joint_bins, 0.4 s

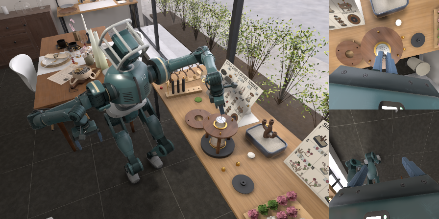R joints 100 95 -74 133 -72 109 48, 268 -370 216, 0 0 -100, -12 -99 0, 97. L joints -57 147 67 74 -79 94 86, 567 261 285, 17 21 -96, 77 -64 -1, 11. Torso joints 278. Base. Camera 1115 -431 1053, -64 40 -66, 58 81 -7

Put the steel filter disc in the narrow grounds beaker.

128 128 128 128 128 128 128 224 125 126 125 134 126 122 132 18 128 128 128 128
